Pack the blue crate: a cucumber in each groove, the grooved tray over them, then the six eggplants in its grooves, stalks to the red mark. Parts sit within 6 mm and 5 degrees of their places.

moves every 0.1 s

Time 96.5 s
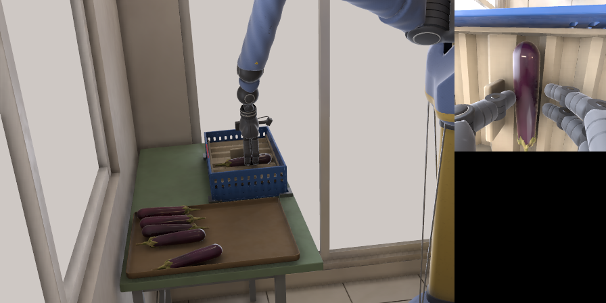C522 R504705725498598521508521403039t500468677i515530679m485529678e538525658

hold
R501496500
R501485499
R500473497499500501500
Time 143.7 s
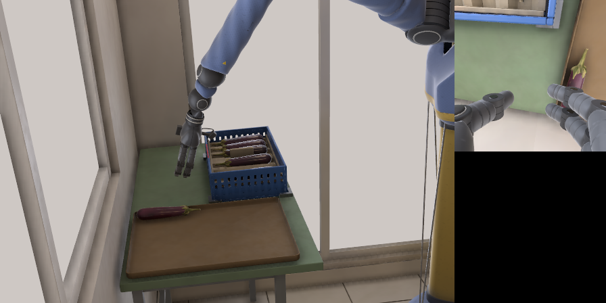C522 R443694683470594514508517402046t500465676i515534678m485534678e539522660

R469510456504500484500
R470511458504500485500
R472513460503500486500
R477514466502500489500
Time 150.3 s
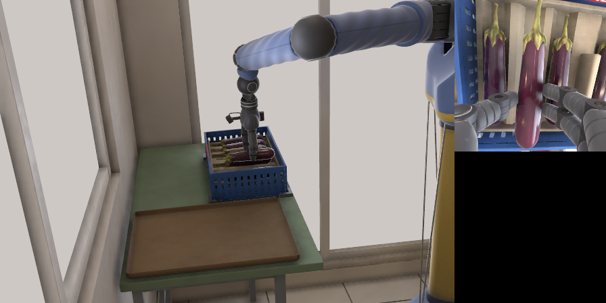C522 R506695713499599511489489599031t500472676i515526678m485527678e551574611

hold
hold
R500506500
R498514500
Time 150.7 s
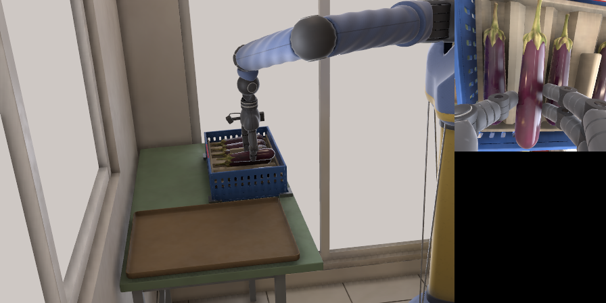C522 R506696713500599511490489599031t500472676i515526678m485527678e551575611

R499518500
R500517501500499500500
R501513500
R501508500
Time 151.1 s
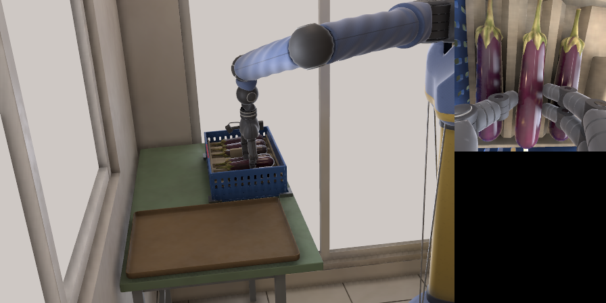C522 R505704713500599511489489599031t500472676i515526678m485527678e550580612

R502503501
hold
hold
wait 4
R501499501
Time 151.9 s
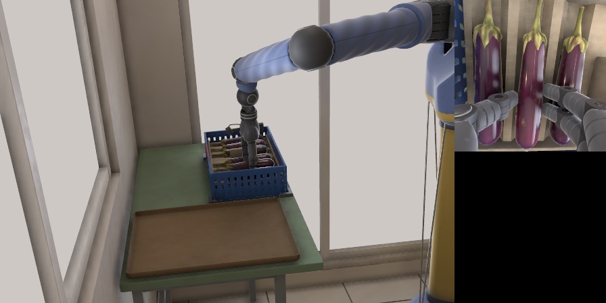C522 R505706713500599511489489599031t500472676i515526678m485527678e550581612

hold
hold
hold
Rt500504499i500498500m500498500
Rt500499500i500499500m500499500
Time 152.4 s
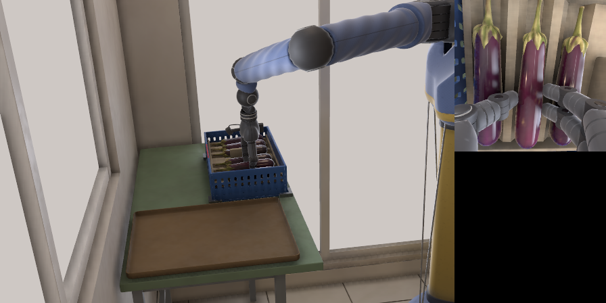C522 R505706713500599511489489599032t500472676i515526678m485527678e550581612

Rt500498500i500502500m500502500
Rt500497500i500503500m500503500
hold
hold
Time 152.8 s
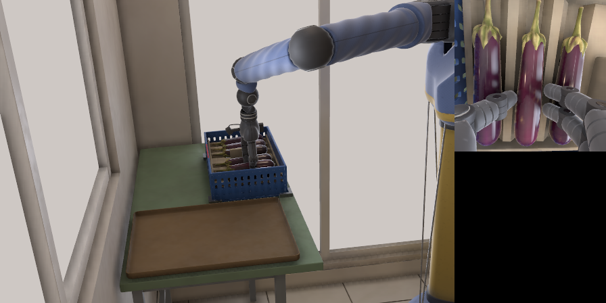C522 R505706713500599511489489599037t500469676i515529678m485529678e550581612

Rt500499500
Rt500499500
R502493501
R502482502t500499500
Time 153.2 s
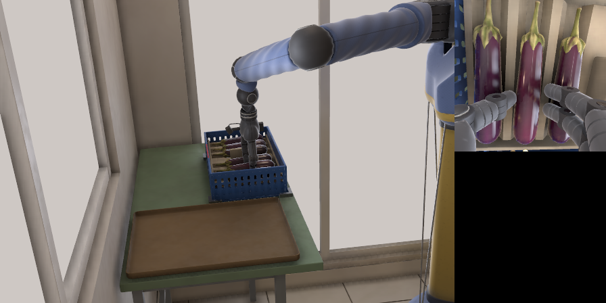C522 R505704713500599511489489599038t500469676i515529678m485530678e550581612

R505473508499500503500
R509468516498500508500i500501500e496480507
R513469522496500513500t500497500i500504500m500504500
R514471524496500515500
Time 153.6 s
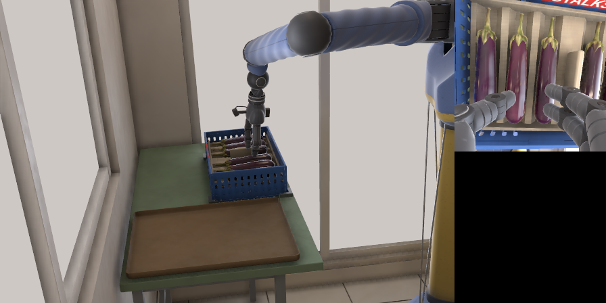C522 R508692720486599507490491599042t500467677i515531678m485531678e549572614

R513474524496500516500t500494500i500506500m500506500
R512477522495499517500
R513478523495499517500t500494500i500506500m500506500
R513478524496500517500
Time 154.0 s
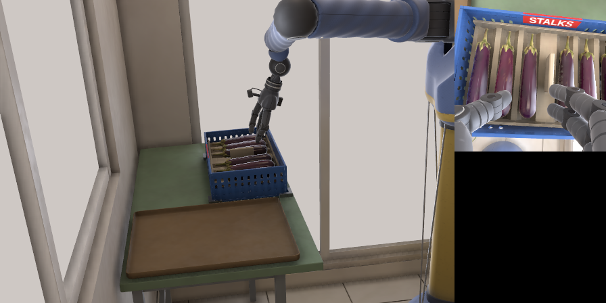C522 R513682729462593501491495599054t500461677i515537678m485537678e542563626

R513478524496500516500t500495500i500506500m500506500
R514478524495499516500t500496500
R513480524495499514500t500494500i500506500m500506500
R511484520497500510500m500504500e480484560
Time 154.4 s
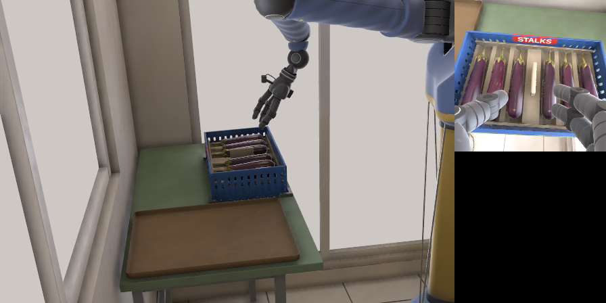C522 R517674738445584497491498600063t500456677i515542678m485542678e530552652

R508488515498500507500t500497500e489477550
R507490511498500505500e493474546
R505494508e497484530
Re498497510
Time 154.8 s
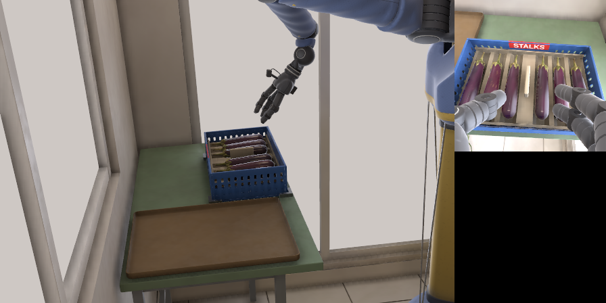C522 R519670743439579495491500600068t500454676i515545678m485545678e527543670

hold
hold
hold
hold
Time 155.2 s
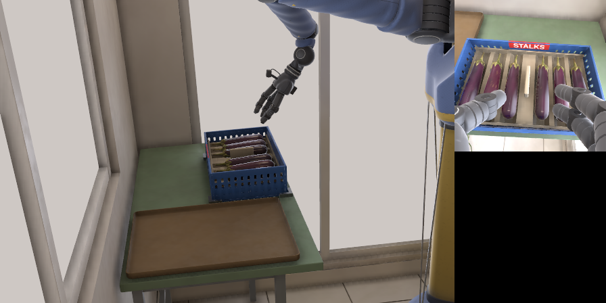C522 R519671743439579495491500600068t500454676i515545678m485545678e527543670

hold
hold
hold
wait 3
R502498501
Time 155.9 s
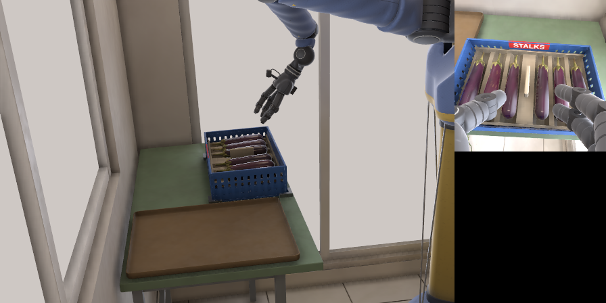C522 R519671743439579495491500600068t500454676i515545678m485545678e527543670

hold
hold
hold
hold
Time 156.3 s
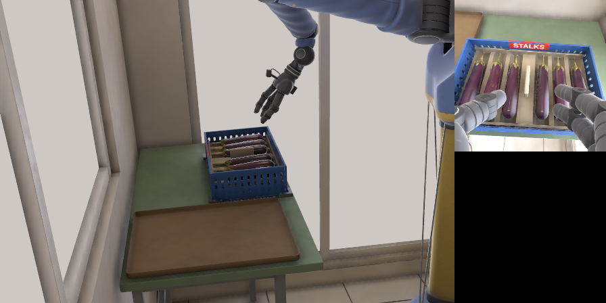C522 R519670743439579495491500600068t500454676i515545678m485545678e527543670

done
